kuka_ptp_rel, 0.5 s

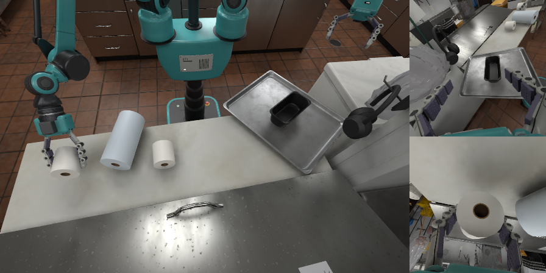R joints 34 47 143 30 57 -46, 666 -483 78, 68 4 -73, -5 100 0, 75. L joints 70 25 128 59 105 72, 385 518 276, 69 -53 -50, -66 -73 -13, 116. Torso joints 256. Camera 962 -101 684, -50 10 -86, 14 99 4

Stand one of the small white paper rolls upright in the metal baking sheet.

R: PTP_REL {A1 -2.47, A2 -4.49, A3 -2.60, A4 -1.06, A5 -0.95, A6 3.46}
R: GRIP(69.9)
